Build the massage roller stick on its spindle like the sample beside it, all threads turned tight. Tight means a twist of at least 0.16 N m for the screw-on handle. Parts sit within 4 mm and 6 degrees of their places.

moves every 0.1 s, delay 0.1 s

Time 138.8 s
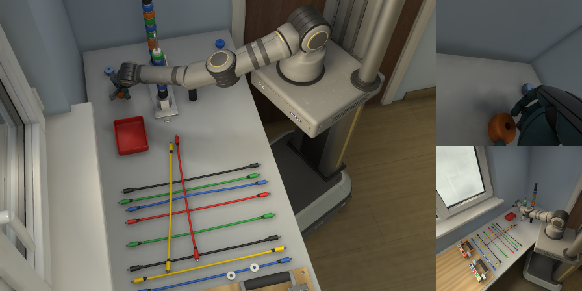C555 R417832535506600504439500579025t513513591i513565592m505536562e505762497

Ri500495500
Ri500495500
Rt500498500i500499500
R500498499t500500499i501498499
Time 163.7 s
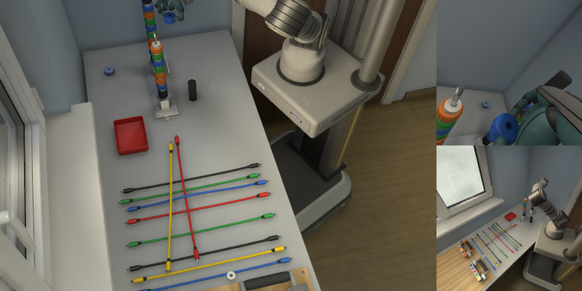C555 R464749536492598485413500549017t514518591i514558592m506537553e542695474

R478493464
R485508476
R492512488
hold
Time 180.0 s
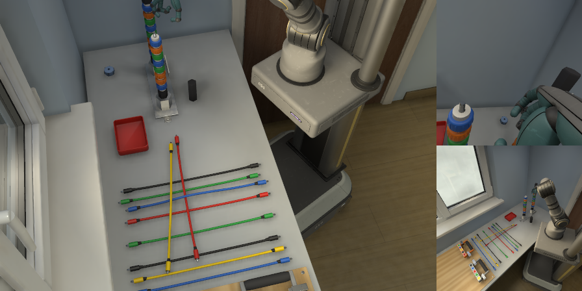C555 R462751537481590461410500543022t514515590i513564592m505536562e542685489

hold
Rt500499503i500503504m500500503
Rt500492510i501511511m499504519
Rt501483513i503519512m499524537
Rt500477509i504520507m500544537
Ri505511503m501545523
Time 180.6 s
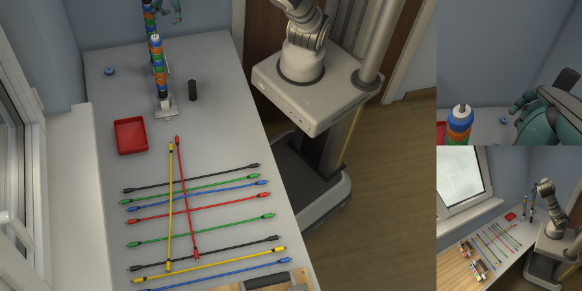C555 R462751537481590461410500543038t514508600i514576602m504540582e542685489

Rt499491500i504503501m501533507
Rt499496500i503502500m501516501
hold
hold
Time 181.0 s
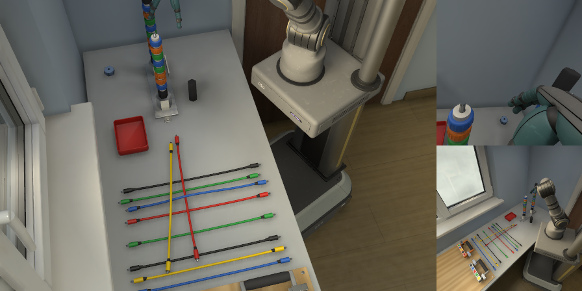C555 R462751537481590461410500543081t513490603i519587605m505587606e542685489

R506511494503505498500t500503501i500496501m500498500
R512524489506511495500t500508501i500490501m500492499
R519537483510516493500t500514501i500488501m500489500
R521544481512518491500t500513501i500489500m500489500
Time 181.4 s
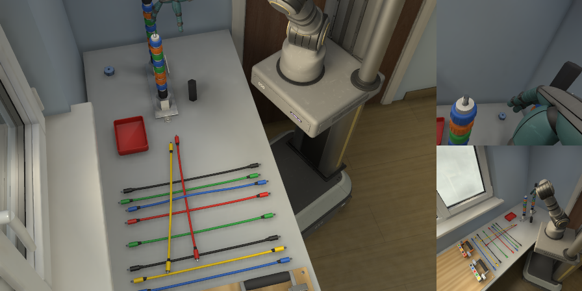C555 R464755535481592465412501548080t513493604i520584606m505586606e543687484

R521549482514518490500t500511500i500490500m500488500e513539450
R519552485516517488500t500501500i500499500m500498500e508546454
R514554490517514485500t500507500i500497500m500496500e500551460
R510556494517512483500t500503500m500497500e493557466
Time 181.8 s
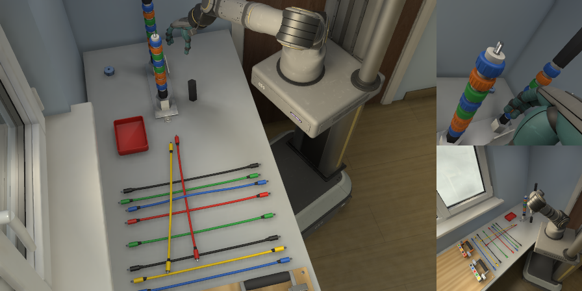C555 R471771530486597482424501565054t513506605i520572606m505573605e548700466

R508556498515511483500t500502500i500499500m500497500e488563473
R508555500514511484500i500499500m500498500
R508548502511510487500t500501500
R507539502507508491500t500505499i500497499m500497499
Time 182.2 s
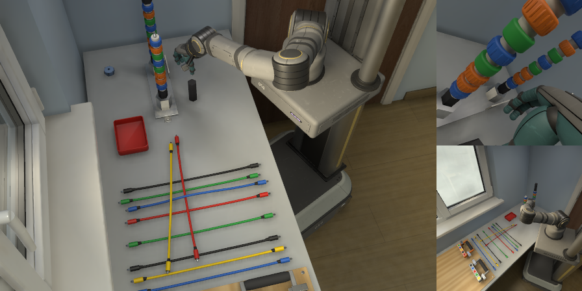C555 R476794528508600506437501578050t513509605i520571606m505571606e544723455

R504523502503505495500t500499500i500501500m500499500
Rt500499500i501500500
Ri500501500
Ri500499500
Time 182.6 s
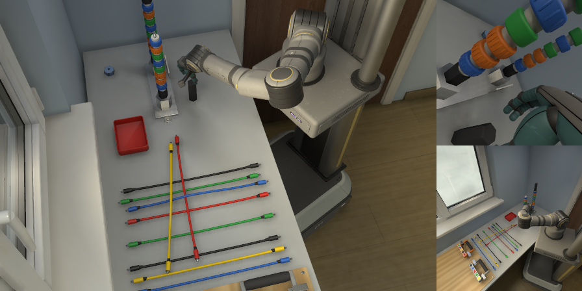C555 R478805529517598512443500582048t513510605i520571605m505569605e542733454

hold
hold
R500500500
R500500499
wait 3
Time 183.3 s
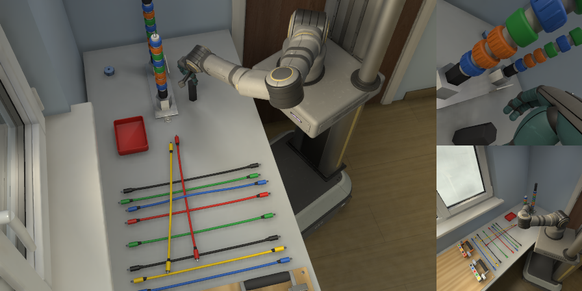C555 R478805529517598511443501582048t513509605i520570605m505570606e543733454

R500507503
R501514506500501500500
R501521506
R501523504
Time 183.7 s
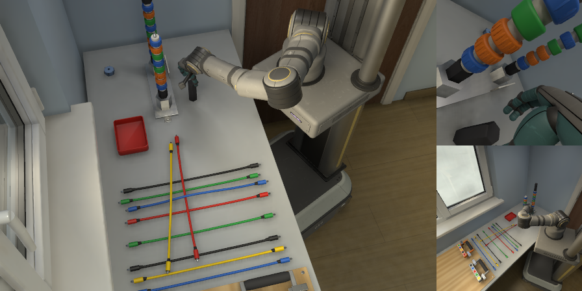C555 R479808530517598511443501582048t513509605i520570605m505570606e541733454

R500523502e495515501
R500522501t500502500i500497500m500497500e497514500
R500517500t500504500i500495500m500495500e498510500
R500511500i500495500m500495500e496504502
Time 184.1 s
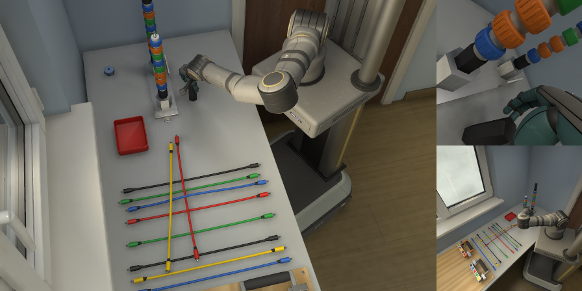C555 R479817531517598511444500583046t513510605i520568605m505568606e539738455

R499505500t500504500i500495500m500494500
Rt500504500i500495500m500494500
Rt500504500i500495500m500494500
Rt500505500i500494500m500494500
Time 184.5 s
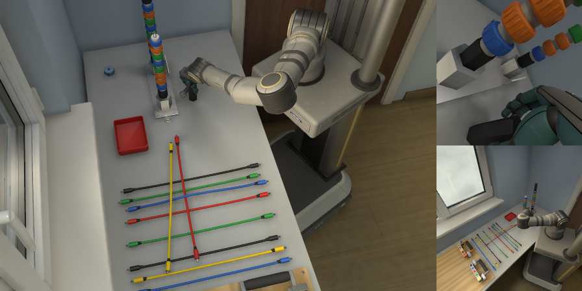C555 R479819530517598511444501583034t513514605i520562605m505561606e538739455

Rt499505500i500494500m500494500
Rt499505500i500494500m500494500
Rt500503500i500494500m500499500
Rt500505499i500498499m500497499
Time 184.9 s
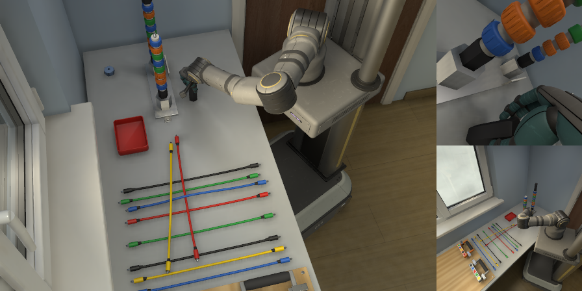C555 R479819530517598511444501583025t513518605i520556606m505556606e538739455

Rt501514496i499495498m500494497
R500498500t502522494i498491497m499490496
R499488500500499500500t502523493i498489497m499489495
R497474499500498500500m499488495
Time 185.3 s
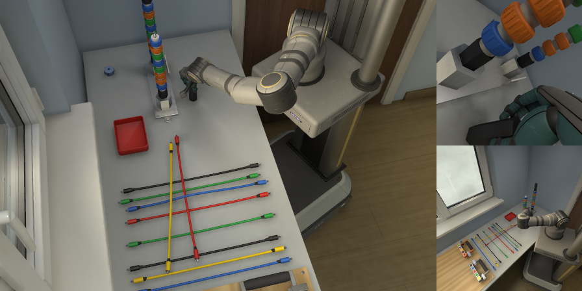C555 R479818530517598511444501583023t513520604i520555605m505555605e538739455

R494456497500496500500i499488496
R492442497500494500500e513474498
R491433497500493500500
R492431498500492500500
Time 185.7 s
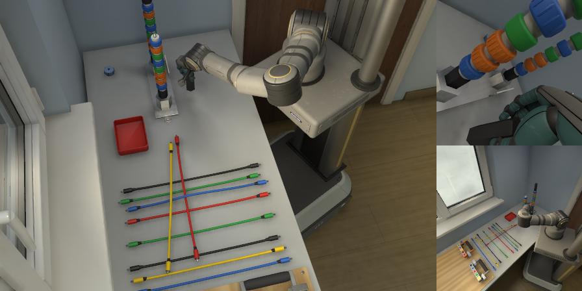C555 R477801530516598512439500579022t513520605i520555605m504555605e541731455

R492430498501490500500
R493431498501489500500e513472505
R493431498500488499500e512474505
R494431498500487500500
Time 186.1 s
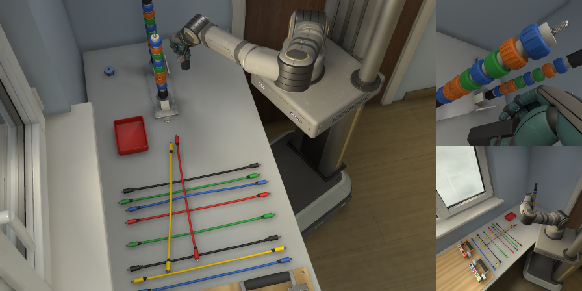C555 R474775529514598514429500570021t513521604i521554605m504555605e547720456

R494430499500486500500
R492431498500484500500
R488433497500483499500e504471516
R483437495500482500500
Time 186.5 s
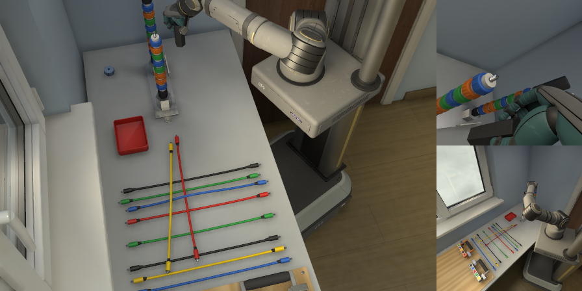C555 R471749528511598517417500555021t513521604i521554605m504555605e551708460

R478452492501485500500
R475469491500488500500
R481485493500493500500
hold
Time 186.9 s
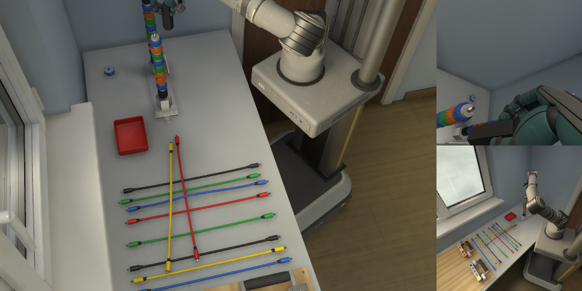C555 R463732525508598519408500539021t513521604i521554605m504555605e550700466

hold
Rt500522493i498490497
hold
R498500500
R492501496
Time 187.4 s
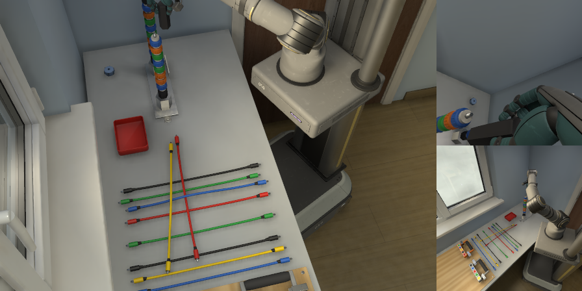C555 R462731525508598519407500538021t513521604i521554605m504555605e549699467

R485501492
R482501490
R483502491
R488502494
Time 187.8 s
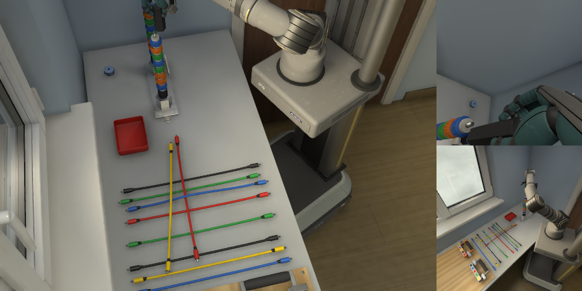C555 R458732522508598519408500538021t513521604i521554605m504555605e546700467

R492503497t500519494i498492497m501490496
R496503498t500516496i498493498m501492497
R498503499
R500503500i498493498
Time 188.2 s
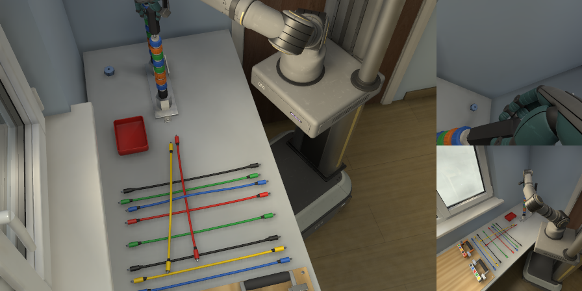C555 R455733520508598519407500538021t512520604i520554605m505555605e544700468

R500504500
R500505500
R499504500
R499503500
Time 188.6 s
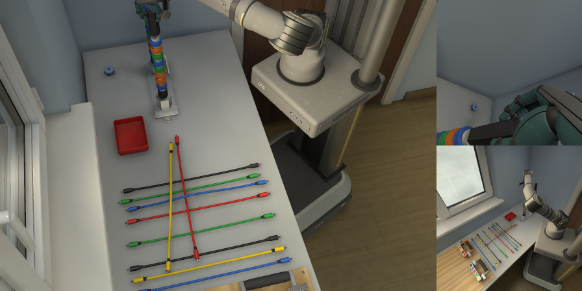C555 R455734520508598519408500538022t512520605i520554605m505555605e544701467

Rt501518495i499492498m500491497
Rt502520494i499491497m500490496
Rt502523493i498490497m500489496
hold
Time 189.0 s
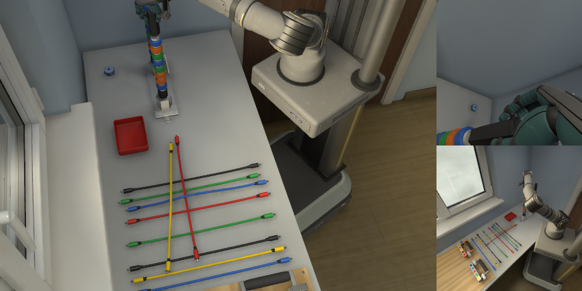C555 R454735520508598519407500538021t512520605i520554605m505555605e544701467

hold
R500499500
R500496500
R500494503
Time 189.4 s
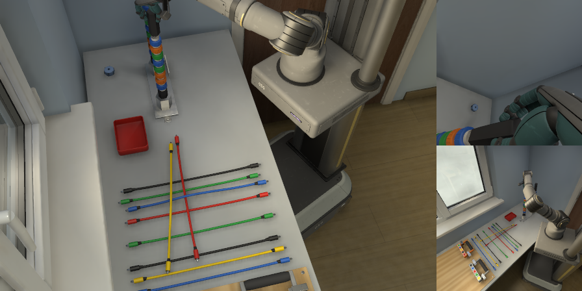C555 R455734520508598519408500538021t512520605i519554605m506555605e544701467

R501493505t502516496i499493498m499491497
R507495508e502499500
R514496509
R518497509
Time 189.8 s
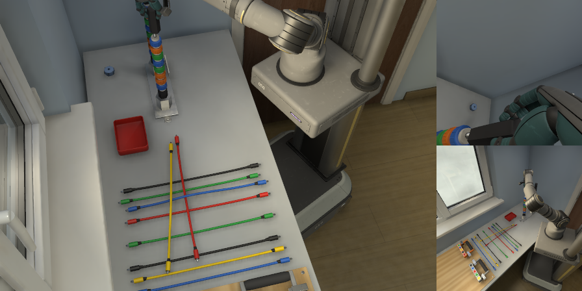C555 R455732522508598519407500538022t513520605i520554605m505555606e544700468

R518498508
R512499505
hold
hold
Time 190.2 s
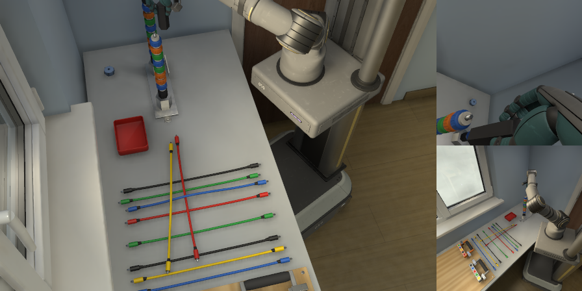C555 R462732525508598519407500538022t513520605i520554605m505555606e548699467

hold
R492500496
R485500492
R481501490
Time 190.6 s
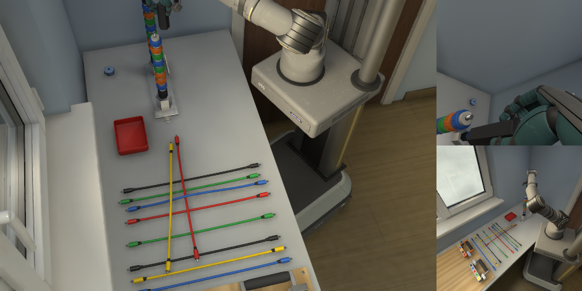C555 R461732524508598519407500538022t513520605i520554605m505555606e548699467

R483502491
R487502493t500516495
R492502496
R496503498
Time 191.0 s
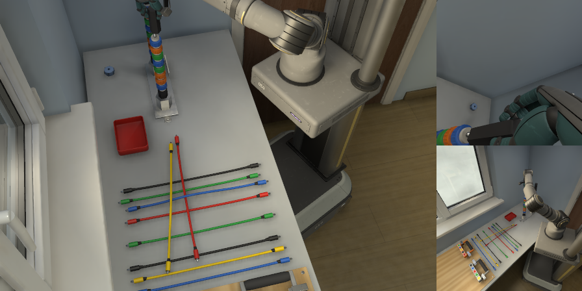C555 R455732521508598519408500538022t513520605i520554605m505555606e544700468

R499503500
R500504501
R500504500
R499504500
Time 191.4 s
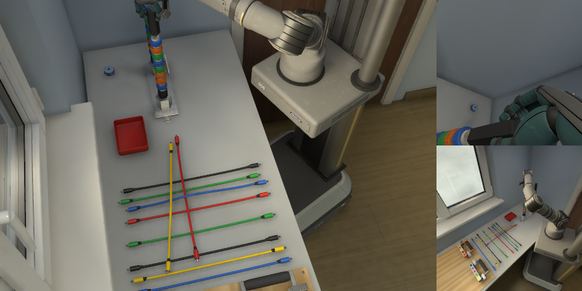C555 R455734521508598519408500538022t513520604i520554605m505555606e544701468

R499504500
hold
R500503500t500518495i499492498m500490496
Rt501520494i499491497m500489495
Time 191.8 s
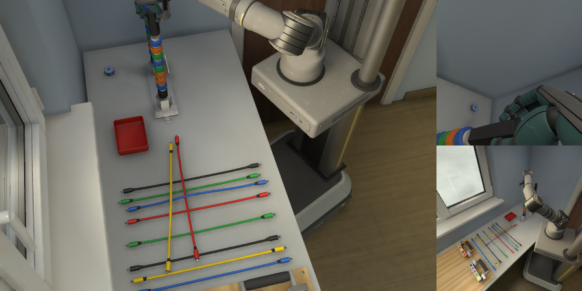C555 R454735521508598519408500538021t512520604i520554605m505555606e544701467

Rt501522493i499490497m500488495
hold
R499502500
R499499500i498492497
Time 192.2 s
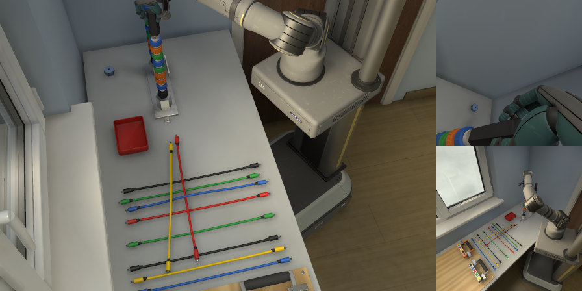C555 R455735520508598519407500538021t512520604i520553605m505555605e544701467

R499496501
R500494503
R502493505t501516496i499495499m500491497
R508494507e503499499
